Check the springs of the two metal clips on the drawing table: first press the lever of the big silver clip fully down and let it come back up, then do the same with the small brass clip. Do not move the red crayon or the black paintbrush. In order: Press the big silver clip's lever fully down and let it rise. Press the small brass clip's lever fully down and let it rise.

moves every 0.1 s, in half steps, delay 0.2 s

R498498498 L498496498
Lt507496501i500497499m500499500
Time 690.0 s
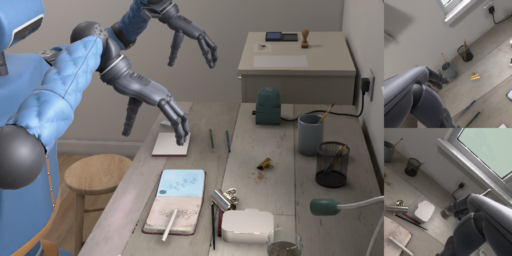C525 R473612472500600500598500482096t517487622i529606624m506607625r482607621e426587404 L492612582500600500402500518096t517513622i529394623m506393625r482393621e434606643

Lt537474501i501488494m500491498r500496499
Lt558444488i503473483m500475493r499487495
Lt550419467i504469477m500467487r497473485
Lt510413454i503477481m500471484r497470480
Lt482437463m500480484
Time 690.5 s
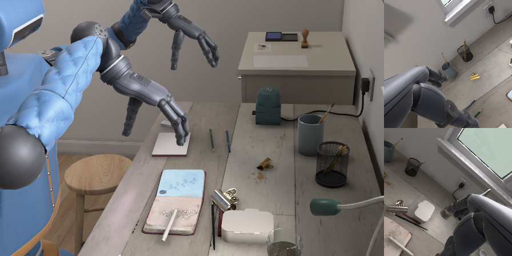C525 R473612472500600500598500482096t517487622i529606624m506607625r482607621e426587404 L492612582500600500402500518090t555488623i530383618m506382623r481388619e434606643

Lt481471483i501494494m500491491
Lt489492497i500498498m500498498
Lt496508508i498521516m500521514r501508507
Lt491521513i494557528m500574517r505549521
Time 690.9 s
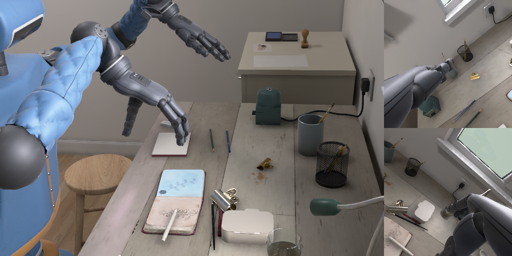C525 R473612472500600500598500482096t517487622i529606624m506607625r482607621e426587404 L492612582500600500402500518029t564401575i533361602m506350604r478358600e434605643

Lt481535511i492578521m500598481r508589500
Lt469543501i494564506m500574458r507586461
Lt470536494m500531461r503548448
Lt482521495m500506485
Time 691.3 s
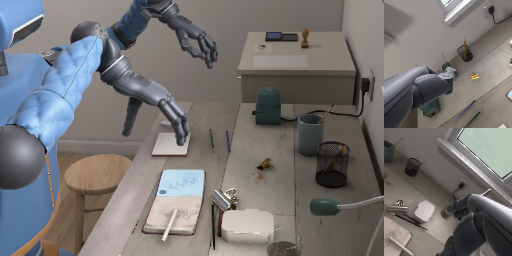C525 R473612472500600500598500482096t517487622i529606624m506607625r482607621e426587404 L492612582500600500402500518000t549426588i526427629m506442606r485432613e434605643

L498498498t490508495i500502499m500502493
Lt491504496i500497501m500501495r500500497
Lt504502495
Lt505501499
